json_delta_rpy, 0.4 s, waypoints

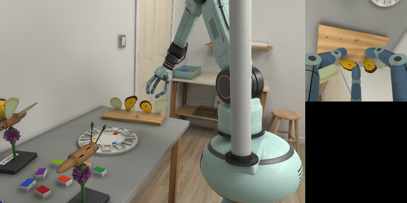R 432 -207 971, 40 21 -89, 91 3 41, 38, tips 0 -27 146, 23 14 146, -24 14 147. Base. Camera -196 882 1299, 48 -83 -29, -86 -51 4

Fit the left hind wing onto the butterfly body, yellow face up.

{"arm": {"position": {"x": 50.0, "y": -89.2, "z": -54.0}, "rotation": {"roll": 2.8, "pitch": 1.0, "yaw": -16.0}, "thumb": {"thumb_x": 0.0, "thumb_y": -0.1, "thumb_z": 0.0}, "index": {"index_x": 0.1, "index_y": 0.1, "index_z": 0.0}, "middle": {"middle_x": 0.3, "middle_y": -0.6, "middle_z": 0.0}}}
